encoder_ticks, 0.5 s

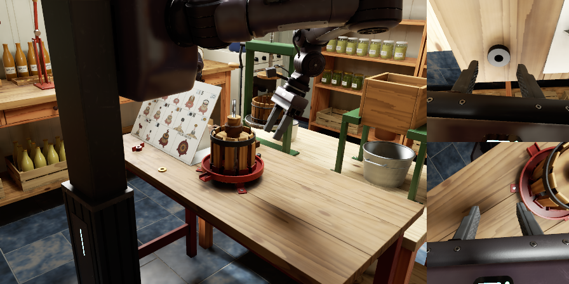R joints 107 65 -119 121 -76 25 -4, 312 -232 214, -37 23 -90, 53 85 0, 55. L joints 83 29 -139 44 -49 16 -165, 601 443 41, 6 24 -97, -97 25 0, 58. Torso joints 822. Base. Camera -487 -757 564, 67 64 -38, 69 -73 1
3263,2788,695,3423,1178,2328,1997,55,2996,2373,465,2544,1496,2227,165,58,822,0,0,2048

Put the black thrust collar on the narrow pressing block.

3263,2788,695,3423,1178,2328,1997,55,2950,2348,462,2493,1520,2234,172,58,822,0,0,2048
